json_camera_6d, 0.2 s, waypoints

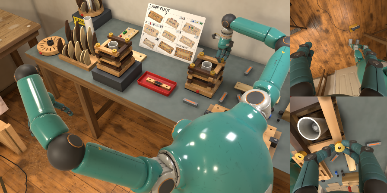R 425 -209 1445, 5 69 72, 73 -52 45, 15, tips 0 -16 145, 12 15 145, -12 17 146. L -351 95 975, 6 68 73, 84 -43 33, 126, tips 0 75 145, 12 -74 147, -12 -74 147. Base. Camera 1112, -5 -69 -73
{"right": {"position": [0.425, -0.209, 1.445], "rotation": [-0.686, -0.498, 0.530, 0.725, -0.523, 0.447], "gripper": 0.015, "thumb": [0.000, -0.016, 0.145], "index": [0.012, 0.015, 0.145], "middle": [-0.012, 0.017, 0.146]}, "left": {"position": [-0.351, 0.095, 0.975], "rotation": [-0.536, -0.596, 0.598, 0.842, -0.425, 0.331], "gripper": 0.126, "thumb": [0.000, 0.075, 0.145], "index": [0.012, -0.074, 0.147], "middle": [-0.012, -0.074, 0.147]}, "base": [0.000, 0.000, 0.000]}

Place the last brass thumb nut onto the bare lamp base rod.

{"right": {"position": [0.425, -0.209, 1.448], "rotation": [0.185, -0.720, 0.669, 0.981, 0.097, -0.168], "gripper": 0.001, "thumb": [0.000, 0.001, 0.137], "index": [0.012, 0.004, 0.141], "middle": [-0.012, 0.002, 0.140]}, "left": {"position": [-0.351, 0.095, 0.975], "rotation": [-0.535, -0.595, 0.600, 0.843, -0.420, 0.335], "gripper": 0.126, "thumb": [0.000, 0.075, 0.145], "index": [0.012, -0.074, 0.147], "middle": [-0.012, -0.074, 0.147]}, "base": [0.000, 0.000, 0.000]}
